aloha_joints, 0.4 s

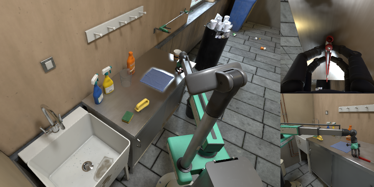R joints 9 185 210 -8 -76 -60, 968 -178 369, 22 -17 -96, 61 79 0, 10, tips 19 -9 144, 18 17 143, -18 14 144, -18 -10 143. Torso joints 826. Camera -379 512 1472, 69 -13 -71, -16 -99 3
[0.157, 0.185, 0.210, -0.135, -1.327, -1.054, 0.08, 0.019, -0.009, 0.144, 0.018, 0.017, 0.143, -0.018, 0.014, 0.144, -0.018, -0.010, 0.143, 0.826]

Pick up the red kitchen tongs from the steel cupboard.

[0.157, 0.185, 0.210, -0.136, -1.324, -1.053, 0.00, 0.019, 0.006, 0.137, 0.018, -0.002, 0.136, -0.018, -0.007, 0.134, -0.018, 0.007, 0.135, 0.845]
